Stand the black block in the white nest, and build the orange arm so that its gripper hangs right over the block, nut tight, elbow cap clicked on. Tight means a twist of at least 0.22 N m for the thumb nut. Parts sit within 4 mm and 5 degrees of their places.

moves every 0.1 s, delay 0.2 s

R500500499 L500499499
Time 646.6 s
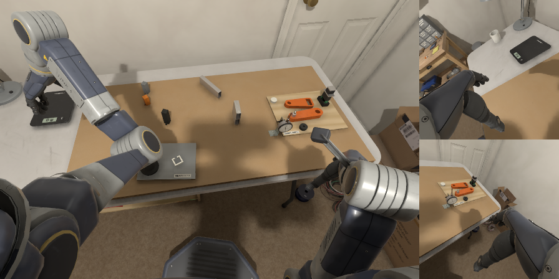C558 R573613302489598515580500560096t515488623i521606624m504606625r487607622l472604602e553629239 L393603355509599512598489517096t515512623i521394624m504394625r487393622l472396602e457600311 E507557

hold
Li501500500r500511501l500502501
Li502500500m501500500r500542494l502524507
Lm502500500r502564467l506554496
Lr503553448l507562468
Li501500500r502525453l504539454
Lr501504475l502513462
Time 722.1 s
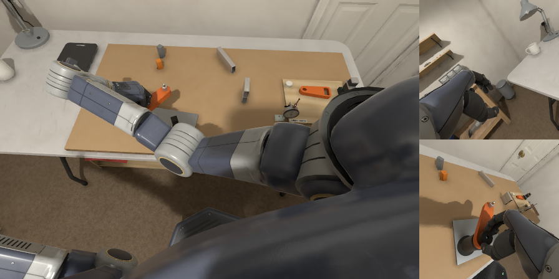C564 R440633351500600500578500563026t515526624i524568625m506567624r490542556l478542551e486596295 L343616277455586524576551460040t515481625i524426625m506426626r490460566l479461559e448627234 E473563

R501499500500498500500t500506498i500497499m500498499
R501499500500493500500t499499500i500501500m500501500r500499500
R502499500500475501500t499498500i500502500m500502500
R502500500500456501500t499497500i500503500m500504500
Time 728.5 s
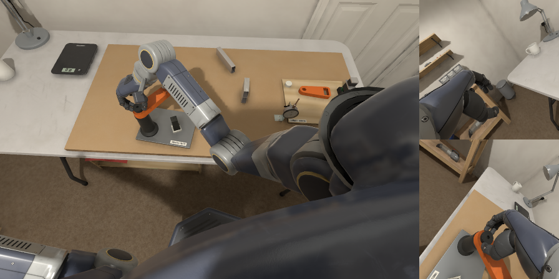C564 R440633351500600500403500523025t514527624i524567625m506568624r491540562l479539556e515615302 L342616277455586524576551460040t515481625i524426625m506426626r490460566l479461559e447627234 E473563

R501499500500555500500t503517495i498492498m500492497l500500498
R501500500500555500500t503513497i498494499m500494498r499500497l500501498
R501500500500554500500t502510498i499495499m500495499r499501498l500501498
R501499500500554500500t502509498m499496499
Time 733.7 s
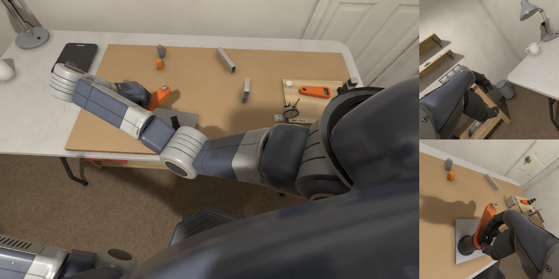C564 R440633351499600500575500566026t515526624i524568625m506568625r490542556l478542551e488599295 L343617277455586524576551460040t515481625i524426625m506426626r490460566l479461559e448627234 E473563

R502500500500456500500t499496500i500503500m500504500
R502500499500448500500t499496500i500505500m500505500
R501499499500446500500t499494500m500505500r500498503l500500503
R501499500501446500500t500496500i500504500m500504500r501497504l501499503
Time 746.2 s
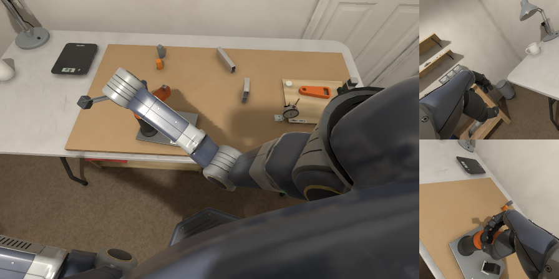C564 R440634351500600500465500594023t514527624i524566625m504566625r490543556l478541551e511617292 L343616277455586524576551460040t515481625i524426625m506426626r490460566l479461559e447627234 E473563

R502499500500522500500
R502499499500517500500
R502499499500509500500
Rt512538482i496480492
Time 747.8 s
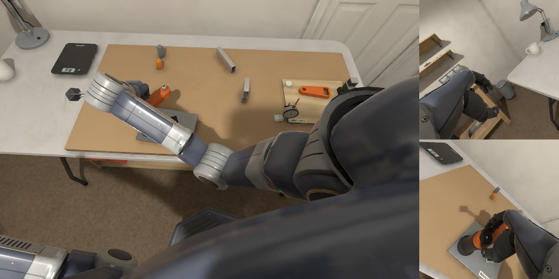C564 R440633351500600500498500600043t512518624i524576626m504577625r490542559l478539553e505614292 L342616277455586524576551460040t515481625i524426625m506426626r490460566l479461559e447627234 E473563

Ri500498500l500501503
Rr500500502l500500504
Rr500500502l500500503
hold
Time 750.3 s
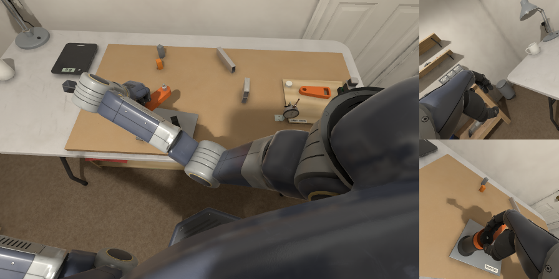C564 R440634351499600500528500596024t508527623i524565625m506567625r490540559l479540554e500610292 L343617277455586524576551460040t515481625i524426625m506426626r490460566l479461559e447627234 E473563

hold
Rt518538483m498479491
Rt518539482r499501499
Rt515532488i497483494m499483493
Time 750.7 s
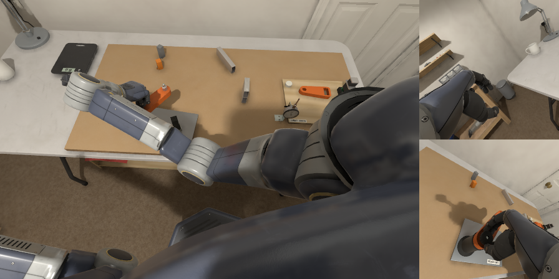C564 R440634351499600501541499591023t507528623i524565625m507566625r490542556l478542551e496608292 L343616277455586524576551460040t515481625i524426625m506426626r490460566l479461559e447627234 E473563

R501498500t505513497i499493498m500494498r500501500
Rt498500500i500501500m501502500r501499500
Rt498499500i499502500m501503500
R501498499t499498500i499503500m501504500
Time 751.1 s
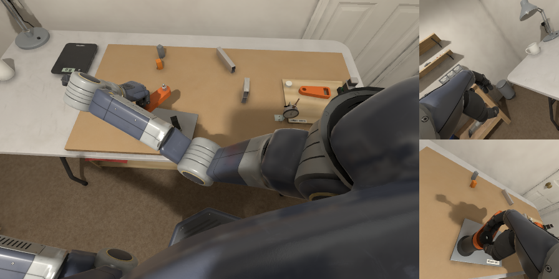C564 R440634351500600501541500591024t508527623i525566625m506566625r490542556l478542551e496608293 L343616277455586524576551460040t515481625i524426625m506426626r490460566l479461559e447627234 E473563

Rt500497499i500504500m501504500
Rt504489500i500510500m500510500r500498502l500499501
Rt506491501m499508500r499499506l501498505
Rt507494501i499505500m499504500r499499505l500498504
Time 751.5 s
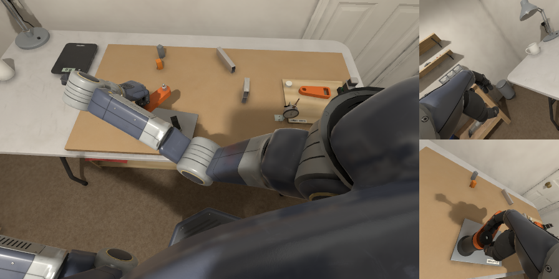C564 R440633351500600501542500591030t506524623i524569625m507570625r491541556l478542551e496607293 L343616277455586524576551460040t515481625i524426625m506426626r490460566l479461559e447627234 E473563

R502499500t505499501l500499503
R502492500t503501500r500501504l501498503
R503484500500501501500m500501500
R509479504504500505500t501500500m500501500r500501503l501499503
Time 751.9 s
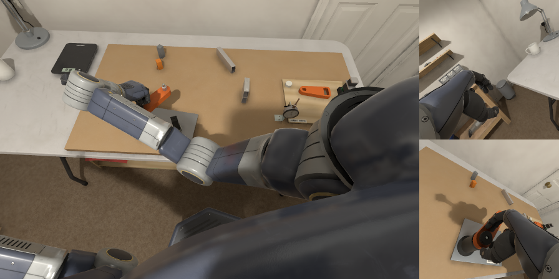C564 R440633351500600501542500591046t513516624i524577625m507577625r490540561l478540555e496607293 L343616277455586524576551460040t515481625i524426625m506426626r490460566l479461559e447627234 E473563

R517479508508499509500i500501500r500500502
R523484511510499511500
R526489513512499512500t500499500m500501500l500501501
R529493514514499511500r500500501
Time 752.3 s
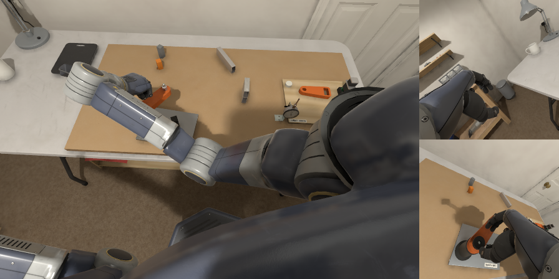C564 R445624354490599508542497591046t515516624i524577625m507578625r490541565l479538558e502612292 L343616277455586524576551460040t515481625i524426625m506426626r490460566l479461559e447627234 E473563

R530495514515499510500t500498500i500501500m500501500
R534496516515499509500t500499500
R539497519515499507500t500498500i500502500m500501500
R543498522512499503500t500499500
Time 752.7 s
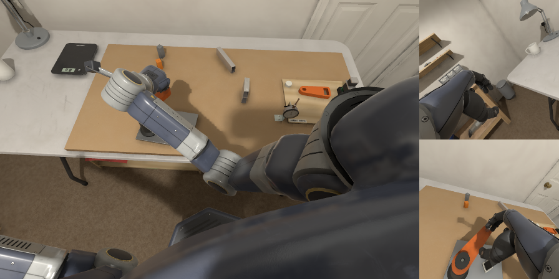C564 R454622360476594526541486590048t515515624i524578625m507579625r490540566l479539559e513619289 L342616277455586524576551460040t515481625i524426625m506426626r490460566l479461559e447627234 E473563

R545498523509500498500t500498500i500502500m500502500
R546499523507500495500
R547501522505500494500t500498500i500502500m500502500
R548502521504500494500
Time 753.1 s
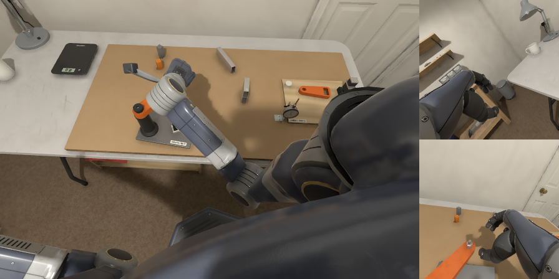C564 R472620371471586541541472587051t515514624i524580625m507580625r490540566l479539559e527625283 L342616277455586524576551460040t515481625i524426625m506426626r490460566l479461559e447627234 E473563

R548502521503500493500t500498500i500502500m500502500
R548503520503500493500i500501500
R548504518503500493500t500498500i500501500m500502500
R549505517503500493500i500501500
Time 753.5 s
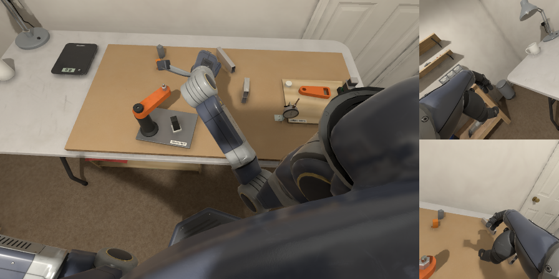C564 R493621381479586546537463585054t515512624i524582625m507582625r490540566l479539559e534627279 L342616277455586524576551460040t515481625i524426625m506426626r490460566l479461559e447627234 E473563

R549505516503500493500i500502500
R550506514502500493500m500501500
R550507513502500492500t500498500i500502500m500502500
R550508513502500492500
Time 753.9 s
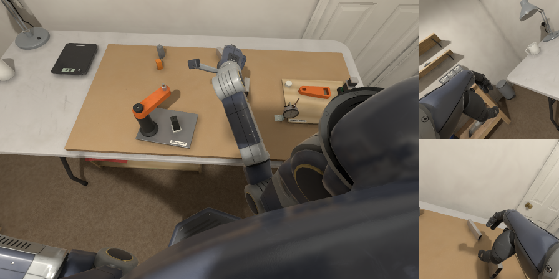C564 R514623389488586550533456584057t515510624i524583625m507583625r490540566l479539559e537627276 L342616277455586524576551460040t515481625i524426625m506426626r490460566l479461559e447627234 E473563

R550508512501499493500
R550509510501499493500
R550509509501500493500
R550510508500500493500
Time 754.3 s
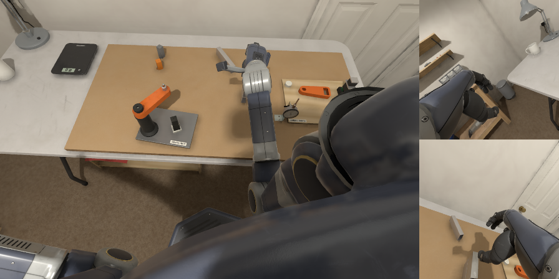C564 R539627396499586551526451583061t514509624i524585625m507585625r490540566l479539559e538627275 L342616277455586524576551460040t515481625i524426625m506426626r490460566l479461559e447627234 E473563

R550511507500500493500
R550513505500500493500
R550514504500500493500
R550515503498499493500
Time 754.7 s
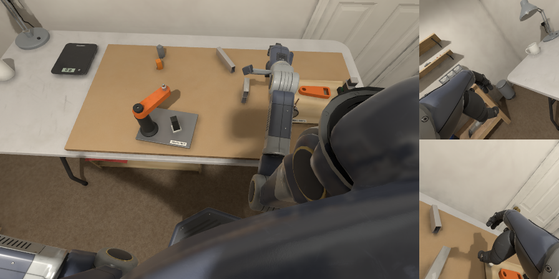C564 R561632399507585551520448583061t514509624i524585625m507585625r490540566l479539559e539627279 L342616277455586524576551460040t515481625i524426625m506426626r490460566l479461559e447627234 E473563

R549516502496499494500
R546517502492499496500
R543517502487499499500
R537516501484499502500
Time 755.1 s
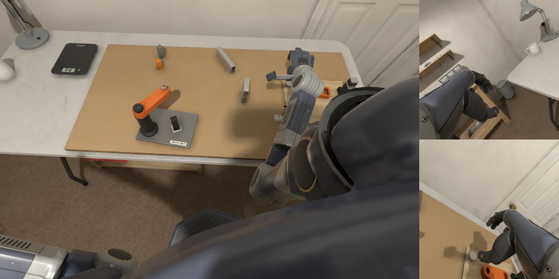C564 R581639401514586549515449585061t515509624i524585625m507585625r490540566l479539559e541626285 L342616277455586524576551460040t515481625i524426625m506426626r490460566l479461559e447627234 E473563

R531516501483499503500
R526516501483499505500
R523516500483499506500
R519517500485499506500
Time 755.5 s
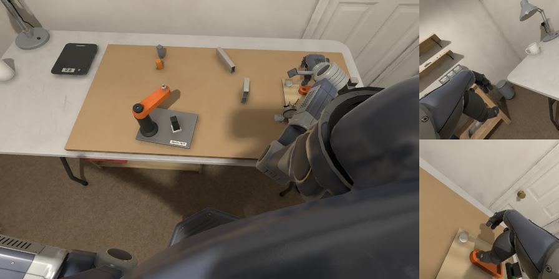C564 R598648401511596526514473595061t515509624i524585625m507585625r490540566l479539559e549619303 L342616277455586524576551460040t515481625i524426625m506426626r490460566l479461559e447627234 E473563

R515518500487499505500
R509517500490500504500
R504513500494500502500
R501507499
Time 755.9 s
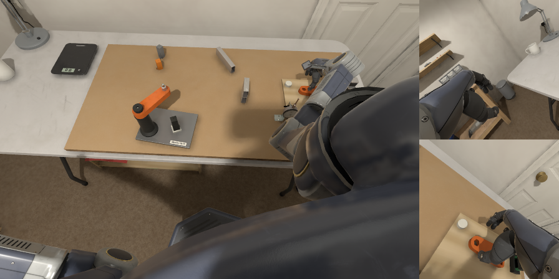C564 R605655401502600506514494599061t515509624i524585625m507585625r490540566l479539559e556613312 L342616277455586524576551460040t515481625i524426625m506426626r490460566l479461559e447627234 E473563

R500501499500500500500
hold
R500498499
R500499499500500500500
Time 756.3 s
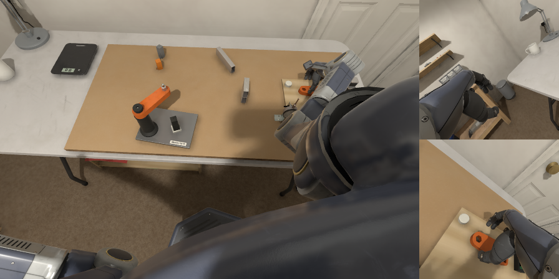C564 R606659401500600500514500599061t515509624i524585625m507585625r490540566l479539559e558611314 L342616277455586524576551460040t515481625i524426625m506426626r490460566l479461559e447627234 E473563

hold
R500502499
R499508499
R499513499t501503500i500499500m500499500
R499515498t501509500i500496500m500496500r500500498l500500499
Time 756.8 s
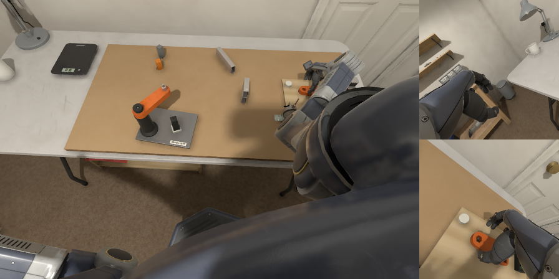C564 R606661401500600500514500599061t515509624i524585625m507585625r490540566l479539559e558611314 L342616277455586524576551460040t515481625i524426625m506426626r490460566l479461559e447627234 E473563

R500513498t500501500i500499500m500499500r500499500l500500501
R500511499t500506500i500496500m500496500r500500499l500500499
R500507499t500499500i500498500m500498500r500500501l500500501
hold
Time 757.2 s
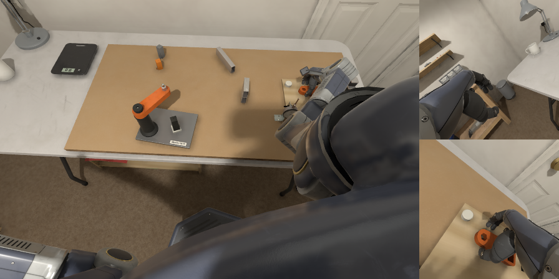C564 R606667401500600500514500599054t515513624i524583625m507583625r490540566l479539559e558611313 L342616277455586524576551460040t515481625i524426625m506426626r490460566l479461559e447627234 E473563

Rt500498500
Rt500503500i500497500m500497500
Rt500505500i500495500m500495500
Ri500495500
Rt500504500i500495500m500495500
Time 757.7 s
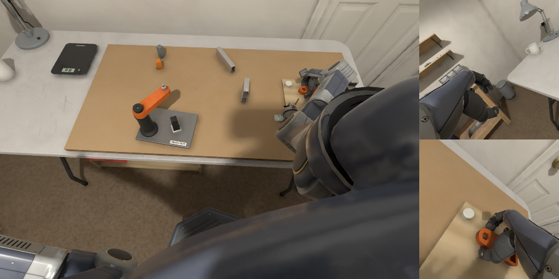C564 R606668401500600500514500599051t515514624i524580625m507580625r490540566l479539560e559611313 L342616277455586524576551460040t515481625i524426625m506426626r490460566l479461559e447627234 E473563

Rt500504500i500495500m500495500
Rt500504500i500495500m500495500
Rt500504500i500495500m500495500
Rt500499500i500495500m499500500
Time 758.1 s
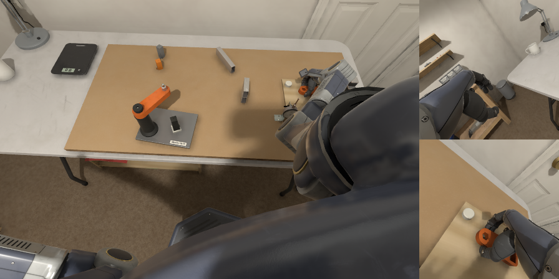C564 R606668401500600500514500599039t515519624i524574625m507574625r490540566l479539560e559611313 L342616277455586524576551460040t515481625i524426625m506426626r490460566l479461559e447627234 E473563

Rt500503499i500499499m500498499
Rt501512498i499496499m500495499r500500498l500500498
Rt501521495i499493498m500491497r500500497l501500497
Rt501522495i499491498m499491497
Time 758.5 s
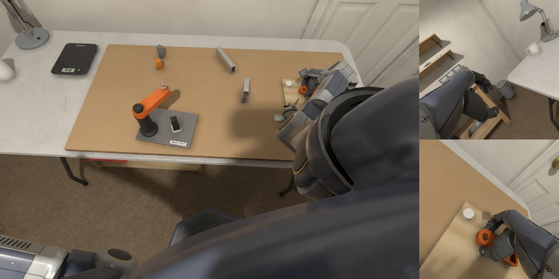C564 R606668401500600500514500599037t515519625i524570626m506572625r490540566l479539560e559611313 L342616277455586524576551460040t515481625i524426625m506426626r490460566l479461559e447627234 E473563

Ri499490498m499489497r500500497l501501497
Rr500500497
Rl500500498
Rr500500497l500500498
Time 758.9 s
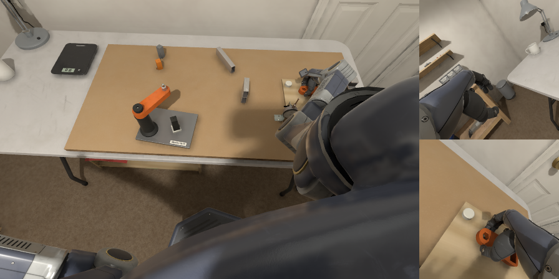C564 R606668401500600500514500599034t515522624i523570625m506572625r490540562l479540556e559611313 L342616277455586524576551460040t515481625i524426625m506426626r490460566l479461559e447627234 E473563

hold
Rt502520495r500501497l500501498
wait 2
R499499499r499501498l500501498
hold
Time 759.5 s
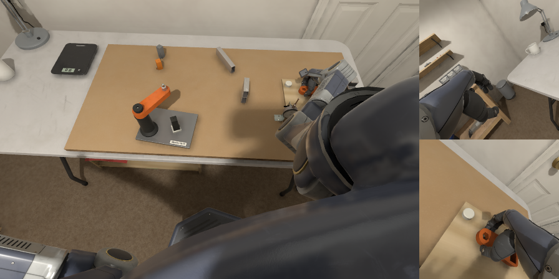C564 R606668401500600500514500599034t515522624i523570625m506571625r490541558l479541552e559611313 L342616277455586524576551460040t515481625i524426625m506426626r490460566l479461559e447627234 E473563

hold
R499489498501501499500
R498480498504501498500t501520495r500502499
R495475498509502496500
R492473497513504494500
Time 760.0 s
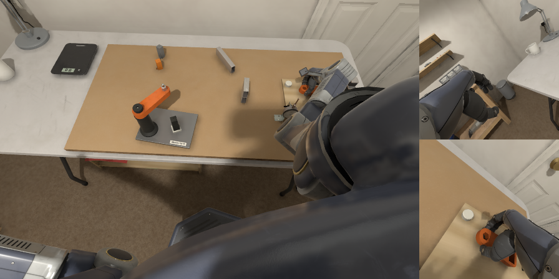C564 R606665400501600502515498599034t516522624i523570625m506571625r490542556l478541551e558612313 L342616277455586523576551460040t515481625i524426625m506426626r490460566l479461559e446627234 E473563

R489473496515505494500
R486475496516505494500
R482476495516506495500
R478477496517506496500
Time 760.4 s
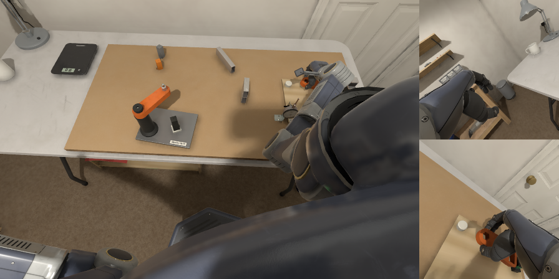C564 R602654400510597521519478596034t515522624i523570625m506571626r490543556l478541551e551619304 L342616277455586523576551460040t515481625i524426625m506426626r490460566l479461559e447627234 E473563

R473476496517506498500
R467475495516506501500
R461474495512507504500
R456475495507507507500
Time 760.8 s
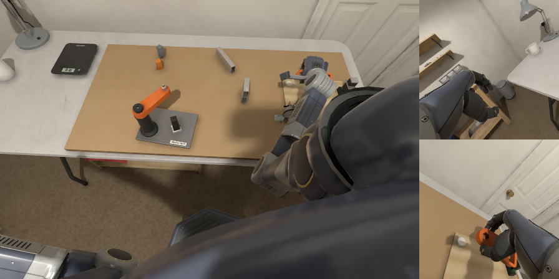C564 R592643400517589543526454585034t515521624i523570625m506571626r490543556l478541551e542625290 L342616277455586523576551460040t515481625i524426625m506426626r490460566l479461559e447627234 E473563

R453477496504507510500
R452479495503507511500
R451481494502508511500
R451483493501508511500
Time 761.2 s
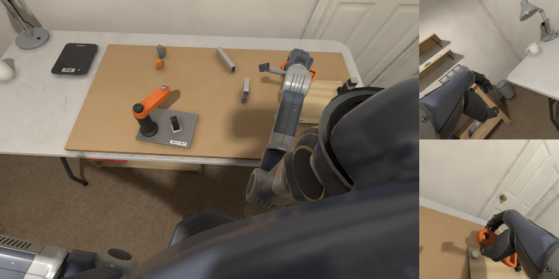C564 R572633398512585551540449576034t515521624i523570625m506571626r490543556l478541551e537627281 L342616277455586523576551460040t515481625i524426625m506426626r490460566l479461559e447627234 E473563

R451485492501507512500
R450486492500507512500
R450488491499507512500
R449489491499507512500
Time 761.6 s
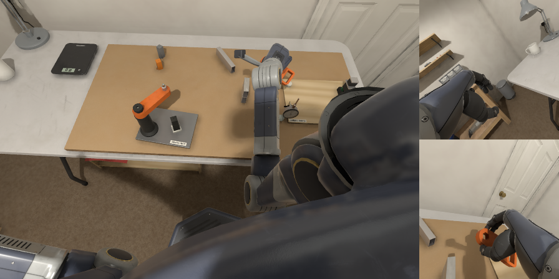C564 R550626395504585552557456569034t515521624i523570625m506571626r490543556l478541551e536627278 L342616277455586524576551460040t515481625i524426625m506426626r490460566l479461559e447627234 E473563

R449491490499507512500
R449491490498507511500
R450492489497507511500
R449493488497507512500
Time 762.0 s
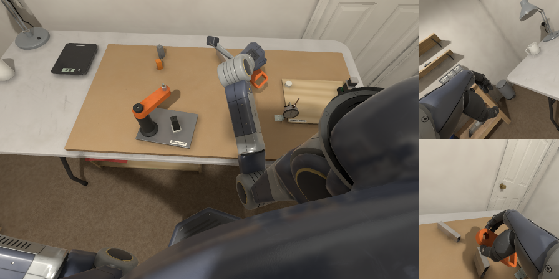C564 R527621391494586551571467562034t515521624i523570625m506571626r490543556l478541551e531626281 L342616277455586524576551460040t515481625i524426625m506426626r490460566l479461559e447627234 E473563

R450495487497507512500
R450496487496506511500
R450496487495506510500
R450497486493507509500
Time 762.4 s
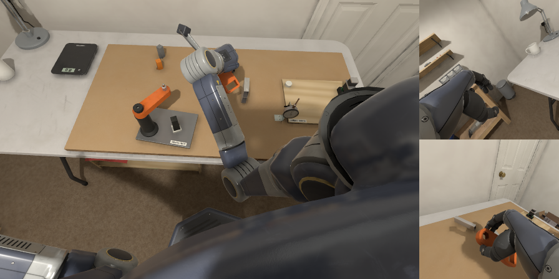C564 R505619386485586549582483555034t515521624i523570625m506571626r490543556l478541551e523623287 L342616277455586524576551460040t515481625i524426625m506426626r490460566l479461559e447627234 E473563

R454498487489507506500
R458498489485506502500
R464499491483506499500
R468501492483505496500
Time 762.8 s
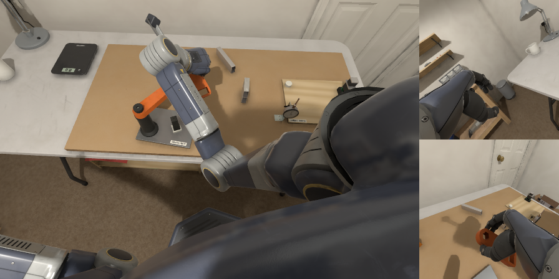C564 R483618380480590539588499547034t515521624i523570625m506571626r490543556l478541551e510617292 L342616277455586524576551460040t515481625i524426625m506426626r490460566l479461559e447627234 E473563

R471502492483505494500
R472502492484505493500t500520495m500489496
R474504493486505493500
R477507493488504493500
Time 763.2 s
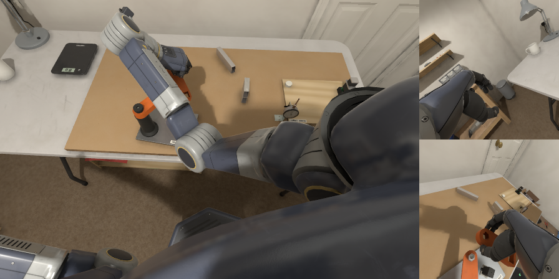C564 R469619375490598517592503538034t515522624i523570625m506571626r490543556l478541551e495603300 L342616277455586524576551460040t515481625i524426625m506426626r490460566l479461559e447627234 E473563

R485509495492502495500
R493510497495500497500
R498507498
hold
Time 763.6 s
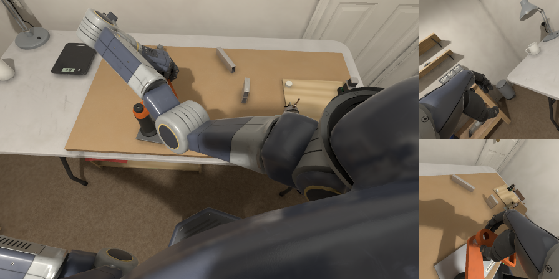C564 R461623373500600502594500533034t515522624i523570625m506571625r490543556l478541551e487589306 L343616277455586524576551460040t515481625i524426625m506426626r490460566l479461559e447627234 E473563

R501500499
hold
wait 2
R503500500
hold
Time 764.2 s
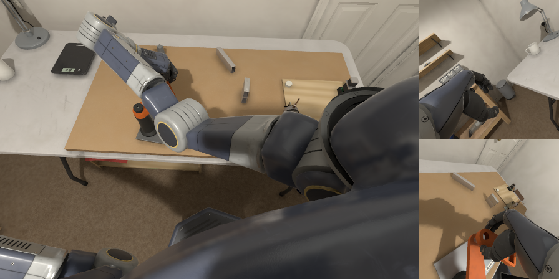C564 R460624372500600501594500534034t515522624i523570625m506571625r490543556l478541551e487588306 L343616277455586524576551460040t515481625i524426625m506426626r490460566l479461559e447627234 E473563

hold
hold
R502500500499501500500
R502502500496502499500
R502503500495501499500
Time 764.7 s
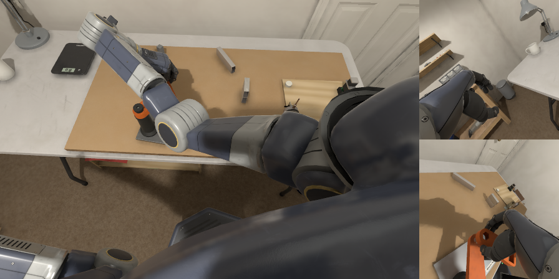C564 R460624372500600501594500534034t515522624i523570625m506571625r490543556l478541551e487589306 L343616277455586524576551460040t515481625i524426625m506426626r490460566l479461559e447627234 E473563

R502503500
R502504500
R502504499
R502504499
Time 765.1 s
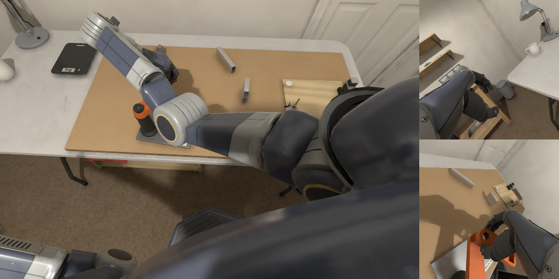C564 R461626373501600496595500533034t515522624i523570625m506571625r490543556l478541551e486586308 L343616277455586524576551460040t515481625i524426625m506426626r490460566l479461559e447627234 E473563

R501504499
R501504499
R502504499
R502504499
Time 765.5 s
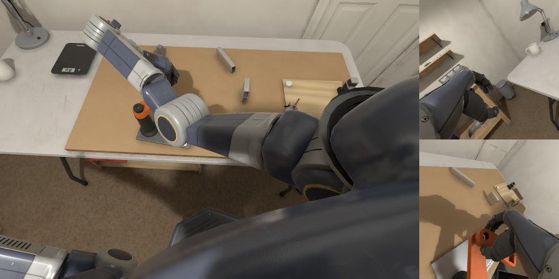C564 R460628373501600496595500533034t515522624i523570625m506571625r490543556l478541551e487586308 L343616277455586524576551460040t515481625i524426625m506426626r490460566l479461559e447627234 E473563

R502504499
R501504499t502520496
R501504500
R502504500
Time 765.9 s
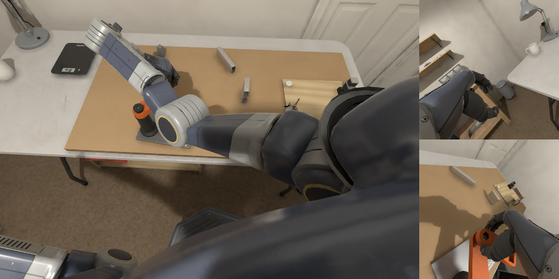C564 R461630372501600496595500533034t514521624i523570625m506571625r490543556l478541551e487587308 L343616277455586524576551460040t515481625i524426625m506426626r490460566l479461559e447627234 E473563

R502504500
R501504499
R501503499
R502502500
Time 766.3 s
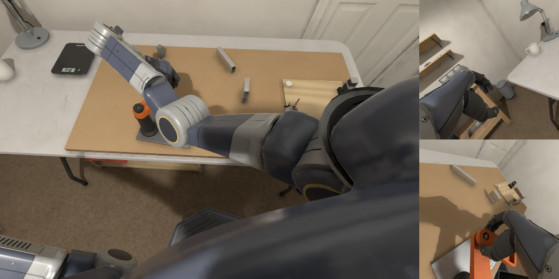C564 R461632373501600496595500533034t515521625i523569625m506571625r490543556l478541551e487587308 L343616277455586524576551460040t515481625i524426625m506426626r490460566l479461559e447627234 E473563

R502502500
hold
hold
R501501500
